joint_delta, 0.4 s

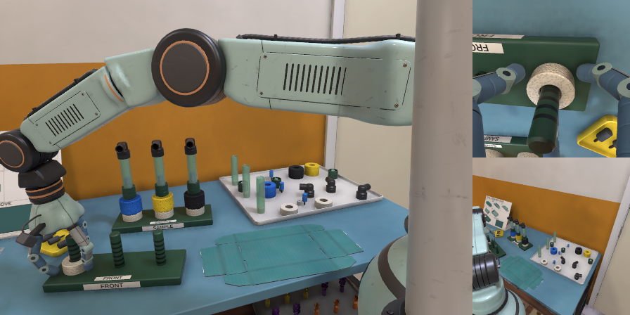R joints -45 72 41 -10 69 19, 476 465 41, 0 -13 -99, 86 50 -7, 63, tips 0 -40 147, 34 19 146, -35 20 146. Torso joints 307. Base. Camera -154 449 406, 82 -50 -28, -53 -85 -3

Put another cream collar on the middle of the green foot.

R499487508500505500495t500503499i496498499m504498499 B500500500
